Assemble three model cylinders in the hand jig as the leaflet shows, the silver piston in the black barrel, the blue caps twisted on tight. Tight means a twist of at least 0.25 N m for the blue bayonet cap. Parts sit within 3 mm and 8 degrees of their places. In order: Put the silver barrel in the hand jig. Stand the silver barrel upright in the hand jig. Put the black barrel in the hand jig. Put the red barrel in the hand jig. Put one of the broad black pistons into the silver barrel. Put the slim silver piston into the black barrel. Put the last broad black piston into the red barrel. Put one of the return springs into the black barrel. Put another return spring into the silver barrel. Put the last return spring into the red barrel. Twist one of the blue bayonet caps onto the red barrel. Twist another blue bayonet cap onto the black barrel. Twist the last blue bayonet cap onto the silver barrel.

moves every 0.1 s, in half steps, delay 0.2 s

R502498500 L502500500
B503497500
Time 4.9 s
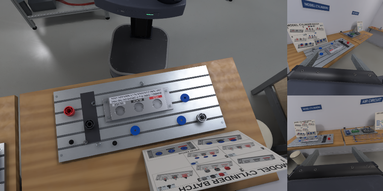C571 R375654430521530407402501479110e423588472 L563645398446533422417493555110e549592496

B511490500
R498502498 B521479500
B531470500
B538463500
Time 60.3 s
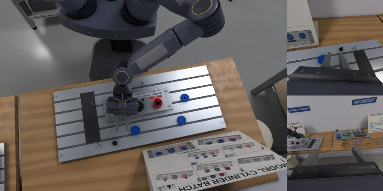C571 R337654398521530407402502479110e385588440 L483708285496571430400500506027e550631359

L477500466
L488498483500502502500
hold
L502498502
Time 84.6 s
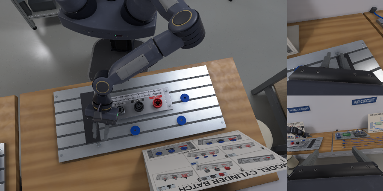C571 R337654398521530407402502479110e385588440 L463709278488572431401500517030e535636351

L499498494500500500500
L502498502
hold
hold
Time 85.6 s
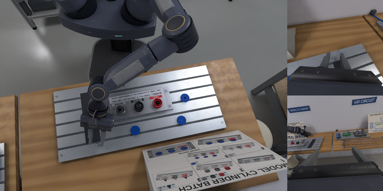C571 R337654398521530407402502479110e385588440 L461709273489571430401500516033e532639349

L500524500
L502516502500500500467
L502506500500496502500
L502502502500492502500
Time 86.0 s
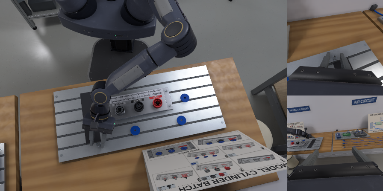C571 R337654398521530407402502479110e385588440 L460717272486571431402500520033e531643347

L502500502500494500500
hold
hold
hold
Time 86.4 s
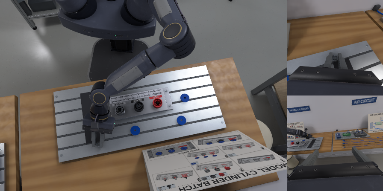C571 R337654398521530407402502479110e385588440 L460718272488571430401500516015e530644347

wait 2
L502480502e506498501
L504462504e511484507
L517444513500498500500
L532438523500496500500
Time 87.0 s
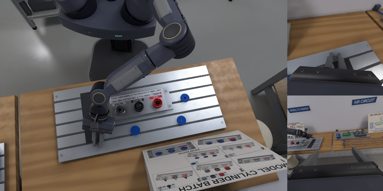C571 R337654398521530407402502479110e385588440 L460717272489571430401500516015e531644347

L560454541500492500500
L579480555500488500500
L590494560500486500500
L590498562500486500500
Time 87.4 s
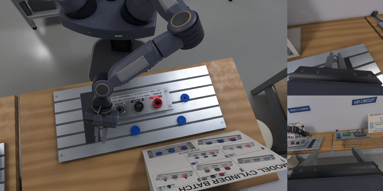C571 R337654398521530407402502479110e385588440 L467706277491571430401500513015e537635352

L592500564500486500500e562470545
L592500564500486500500e560472549
L592500564502486500500e555470553
L592498564502488500500
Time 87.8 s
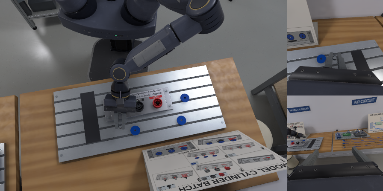C571 R337654398521530407402502479110e385588440 L485705290497570429400500504015e550627361

L592498562500488500500
L588500561500488500500
L581502557500488500500
L571502552500488500500
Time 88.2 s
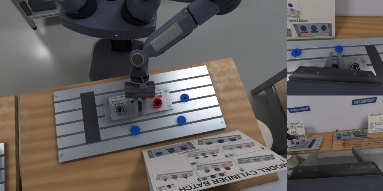C571 R337654398521530407402502479110e385588440 L505705303504571429400500495015e561620373

L549506536500492500500
L534508523500494500500
L519508512
L506502505
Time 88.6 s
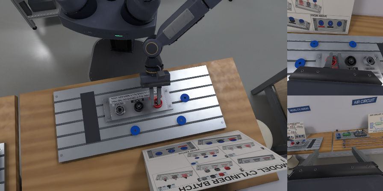C571 R337654398521530407402502479110e385588440 L519706313509571430401500487015e567615384

hold
hold
L502506502
L502514502
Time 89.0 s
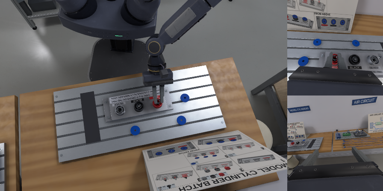C571 R337654398521530407402502479110e385588440 L521707315510571430401500486015e567615385

L502516502
L500512502
L500508502
L500506502
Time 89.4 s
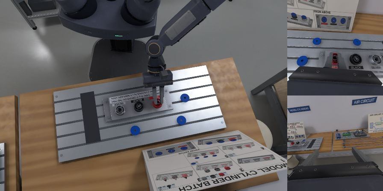C571 R337654398521530407402502479110e385588440 L521710315510571430401500486015e568617384

L500504502
hold
hold
hold
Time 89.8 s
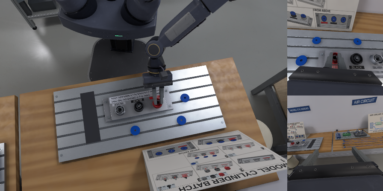C571 R337654398521530407402502479110e385588440 L521711315510571430401500486015e569619383

L500498502500500500510
L500498502500500500508
hold
hold
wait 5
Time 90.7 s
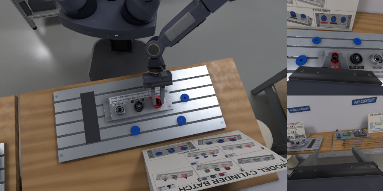C571 R337654398521530407402502479110e385588440 L521711315510571430401500486023e569619383

hold
L506486501504498500500
L516474505510496503508e493466531
L531476511521490508500e490454545
L550488518533482511516e486454547
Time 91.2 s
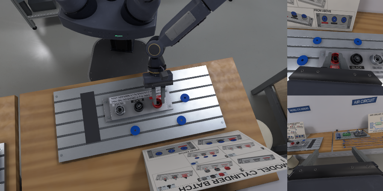C571 R337654398521530407402501479110e385588440 L522709315510572432401500485023e568617384

L562498519541476514500e490466541
L566506520544474518509e506490526
L568510522548472520500e521512512
L568510524550472520506e530528499
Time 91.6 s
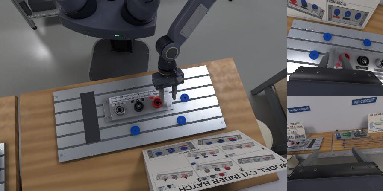C571 R337654398521530407402502479110e385588440 L533707318511587453404497471045e566609393

L560510523546474518500e529536491
L552508522539476515503
L540506517531482511500
L529504512521488508500
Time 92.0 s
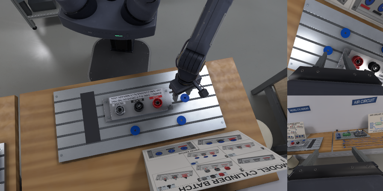C571 R338654398521530407402502479110e385588440 L545709322506598482412497453053e571613394

L517502509512492505500
L508500505
hold
hold
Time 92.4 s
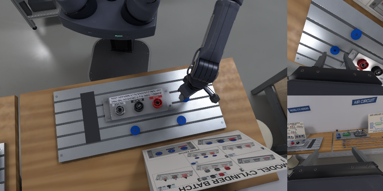C571 R338654398521530407402501479110e385588440 L552710324499600500417500444056e574618391

L500518500500504498500
L500534500500506500500
L500542502500506500500
L502538502
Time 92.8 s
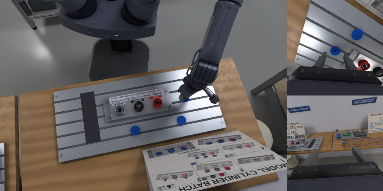C571 R337654398521530407402501479110e385588440 L552712324500600500417500445056e574619391

L500528502
L500516502498500500460
L500506502498496500460
L500502502500494500460
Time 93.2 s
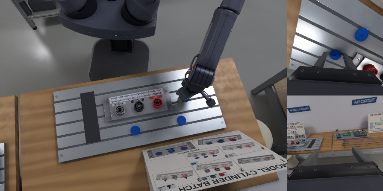C571 R338654398521530407402501479110e385588440 L552720324500600500415500447056e576623388

hold
L500498502500498500460
L500500502500498500490
L500500502500500500490
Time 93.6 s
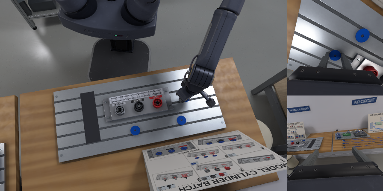C571 R338654398521530407402501479110e385588440 L552721324500600500417500445039e576623388

L500500502500500500490
hold
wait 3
L500484502
L498468502
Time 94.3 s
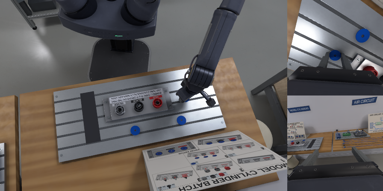C571 R337654398521530407402501479110e385588440 L552721324500600500417500444039e576623388

L488450501
L472442498500502500500
L444454497
L417474497500504500500e480492478
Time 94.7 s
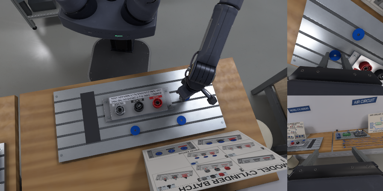C571 R338654398521530407402501479110e385588440 L551715324500600500417500444039e574620389

L403490496
L405496496500504500500
L415498497
L428498498500502502500
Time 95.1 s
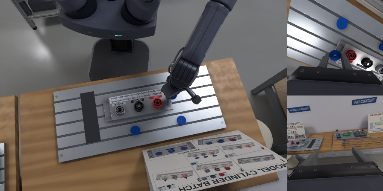C571 R337654398521530407402501479110e385588440 L536709323500600500416500446039e570617385

L444498499500502502500
L460498499
L480498502
hold
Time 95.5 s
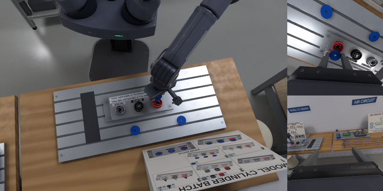C571 R337654398521530407402502479110e385588440 L519709322500600500415500448039e564618378

hold
hold
L507502489
L514506477
L518508474
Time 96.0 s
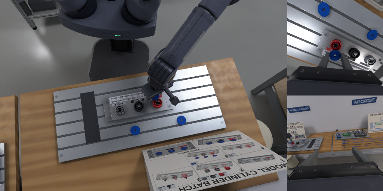C571 R337654398521530407402502479110e385588440 L517709322500600500415500448039e563618377

L516510479
L511508487
L505506494498502498500
L502506500
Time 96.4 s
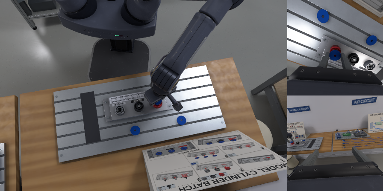C571 R337654398521530407402502479110e385588440 L520710318500600501415500448039e563621375

L500506502498506500500
L500506502500512500500
L500506502500522500500
L500506502500536500500
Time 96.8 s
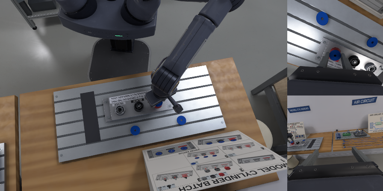C571 R337654398521530407402502479110e385588440 L521712316500600500414500450039e564622374

L500506502500548500500e514520497
L500504502500552500500
L500498502500554500500
L500498502500556500500
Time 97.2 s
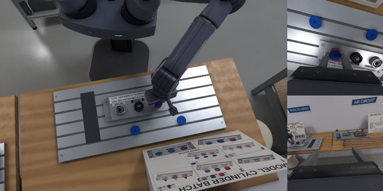C571 R337654398521530407402502479110e385588440 L521713316500600499404500472039e565624374

L500498502500556500500
L500498502500554500500
L500498502500552500500
L500500502500552500500
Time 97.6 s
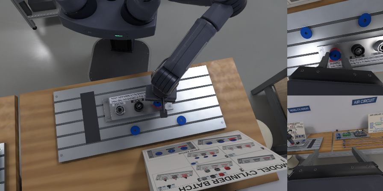C571 R337654398521530407402502479110e385588440 L521713316500600500401500512039e567627373

L500500502500554500500
L500500502500556500500
L500500502500556500500
L500500502500556500500e510518499
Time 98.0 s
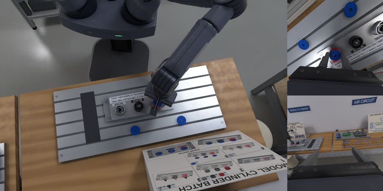C571 R337654398521530407402501479110e385588440 L521713316500600500412501548039e568629373

L500498502500556500500
L500498502500556500500
L500498504500556500500
L500500504500558500500
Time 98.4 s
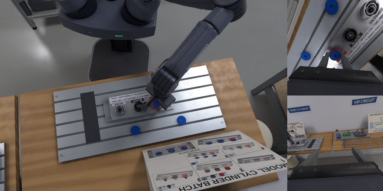C571 R337654398521530407402502479110e385588440 L521713316500600500438500578039e570632373

L500500502500558500500
L500500502500558500500
L500498502500556500500
L500498502500558500500e508518497
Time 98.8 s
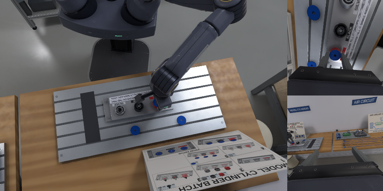C571 R337654398521530407402501479110e385588440 L521713316500600499469501595039e571634373

L500498502502552500500
L500500502502536500500
L500502502500520500500
hold
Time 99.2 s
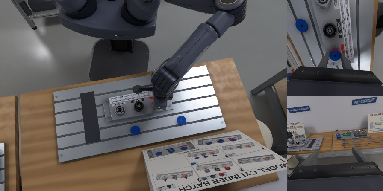C571 R337654398521530407402501479110e385588440 L521713316500600500512500599039e572636373

L500500502500504500500
hold
hold
L500500504500530500500
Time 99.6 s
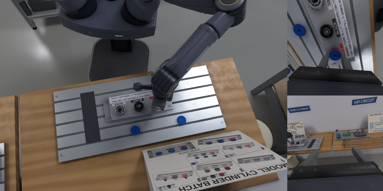C571 R337654398521530407402502479110e385588440 L521713316500600500520500598039e572637372

L500500504500560500500
L502500504500574500500
L502500502500572500500
L500500502500564500500
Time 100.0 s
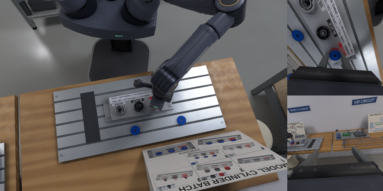C571 R337654398521530407402502479110e385588440 L521713316500600500540500592039e573638372

L500500502500550500500e508518499
L500498502500530500500
hold
L500500502500504500500
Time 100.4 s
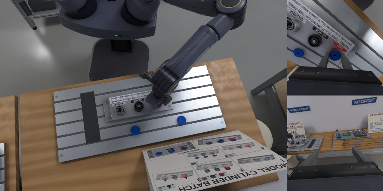C571 R337654398521530407402502479110e385588440 L521713317500600500575500566039e574641372

hold
L500498502500500500514
hold
hold
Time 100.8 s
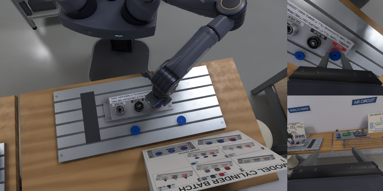C571 R337654398521530407402501479110e385588440 L521713317500600500579500562039e574641372

hold
hold
hold
L506484499500492500500
L512472495500480500500
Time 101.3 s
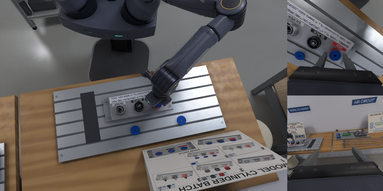C571 R337654398521530407402502479110e385588440 L521713317500600500579500562053e574641372

L521472486498458500500
L532484479498438500500
L542494474500422500500
L546500470500412502503
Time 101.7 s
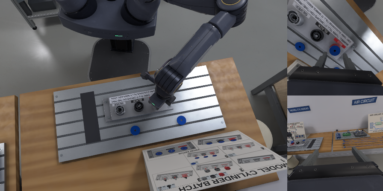C571 R337654398521530407402502479110e385588440 L524709314500600499563500577053e574638373

L547502468500408500500
L548504470500408500500e500502498
L548504470500408500500e500504498
L548506472500410500500e498504496
